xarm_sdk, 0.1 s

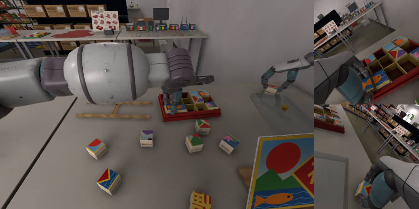R 648 -843 46, 0 0 -100, 84 54 0, 42, tips 21 27 153, 30 89 154, 6 89 155. L 665 -232 59, -1 -1 -100, -98 20 1, 43, tips 21 -26 153, 30 -89 155, 5 -90 154. Base. Camera 267 -28 430, 73 -25 -63, -33 -94 0
right.set_servo_cartesian([648.4, -842.7, 45.7, -180.0, -0.2, 122.4])
right.set_gripper_position(299)
right.move_thumb(21.2, 26.7, 153.1)
right.move_index(29.7, 89.2, 154.4)
right.move_middle(6.0, 88.6, 154.8)
left.set_servo_cartesian([664.6, -232.2, 58.8, 179.4, -0.6, -101.5])
left.set_gripper_position(307)
left.move_thumb(20.8, -26.2, 153.0)
left.move_index(29.9, -89.5, 154.6)
left.move_middle(5.2, -89.7, 154.2)
base.move(0.0, 0.0, 0.0)

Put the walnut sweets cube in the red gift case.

right.set_servo_cartesian([648.4, -842.8, 45.6, -180.0, -0.2, 122.4])
right.set_gripper_position(304)
right.move_thumb(21.2, 25.7, 153.1)
right.move_index(29.7, 90.2, 154.4)
right.move_middle(6.0, 87.6, 154.8)
left.set_servo_cartesian([664.5, -232.6, 59.4, 179.4, -0.6, -101.5])
left.set_gripper_position(328)
left.move_thumb(20.8, -24.2, 153.0)
left.move_index(29.9, -91.5, 154.6)
left.move_middle(5.2, -91.7, 154.2)
